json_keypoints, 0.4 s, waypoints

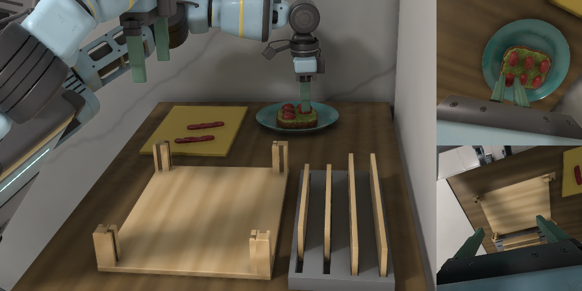R 430 45 293, 0 0 -100, 0 100 0, 110. L 627 521 57, 1 -1 -100, -14 99 -1, 17. Base. Camera 765 -873 557, -23 89 -39, 97 22 -6
{"right": {"points": [429.7, 45.1, 412.6, 429.9, -20.0, 292.6, 429.8, 110.0, 292.6]}, "left": {"points": [625.8, 523.0, 176.8, 624.3, 539.8, 56.5, 629.6, 503.1, 57.0]}, "base": [0.0, 0.0, 0.000]}

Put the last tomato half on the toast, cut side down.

{"right": {"points": [429.5, 44.9, 412.7, 429.6, -20.1, 292.7, 429.6, 109.9, 292.7]}, "left": {"points": [625.3, 523.6, 169.8, 624.2, 540.0, 49.6, 629.4, 504.5, 50.1]}}
